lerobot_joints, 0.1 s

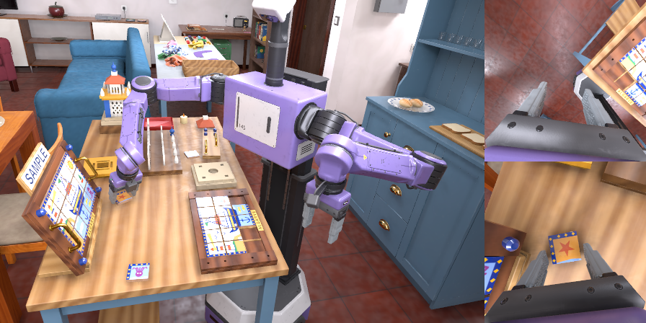R joints 91 38 70 93 -67 -111 4, 520 -248 26, -1 -41 -91, -100 3 0, 67. L joints 123 104 73 128 -35 -136 -105, 339 420 192, 0 0 -100, -4 -100 0, 67. Torso joints 717. Base. Camera 979 725 733, -65 -59 -48, -70 71 6
{"right_j1.pos": 91.2, "right_j2.pos": 38.2, "right_j3.pos": 69.9, "right_j4.pos": 93.0, "right_j5.pos": -67.4, "right_j6.pos": -110.7, "right_j7.pos": 4.4, "right_grip.pos": 71, "left_j1.pos": 123.0, "left_j2.pos": 103.8, "left_j3.pos": 73.1, "left_j4.pos": 128.2, "left_j5.pos": -35.0, "left_j6.pos": -136.2, "left_j7.pos": -105.1, "left_grip.pos": 71, "t1.pos": 716.9, "forward.pos": 0.0, "left.pos": 0.0, "turn_left.pos": 0.0}

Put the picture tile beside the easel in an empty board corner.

{"right_j1.pos": 89.3, "right_j2.pos": 38.3, "right_j3.pos": 71.2, "right_j4.pos": 92.6, "right_j5.pos": -68.8, "right_j6.pos": -110.8, "right_j7.pos": 4.5, "right_grip.pos": 71, "left_j1.pos": 123.1, "left_j2.pos": 104.0, "left_j3.pos": 72.8, "left_j4.pos": 128.3, "left_j5.pos": -35.5, "left_j6.pos": -135.8, "left_j7.pos": -105.4, "left_grip.pos": 71, "t1.pos": 718.9, "forward.pos": -0.1, "left.pos": 0.0, "turn_left.pos": 0.0}
